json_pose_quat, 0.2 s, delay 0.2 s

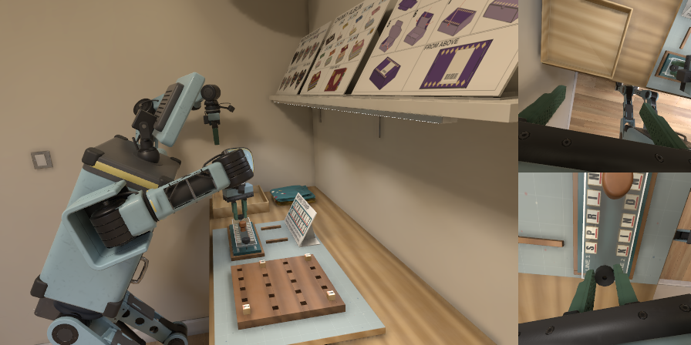R 412 134 82, 0 1 -100, -95 -31 0, 27. L 358 394 352, 0 0 -100, 0 -100 0, 110. Base. Camera 326 -1093 554, 14 96 -24, 98 -16 -8
{"right": {"position": [0.412, 0.134, 0.082], "rotation": [0.002, -0.809, 0.588, 0.003], "gripper": 0.027}, "left": {"position": [0.358, 0.394, 0.352], "rotation": [0.000, 1.000, 0.000, 0.000], "gripper": 0.110}, "base": [0.000, 0.000, 0.000]}

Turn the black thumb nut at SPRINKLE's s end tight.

{"right": {"position": [0.412, 0.134, 0.081], "rotation": [-0.001, -0.780, 0.626, 0.000], "gripper": 0.021}}
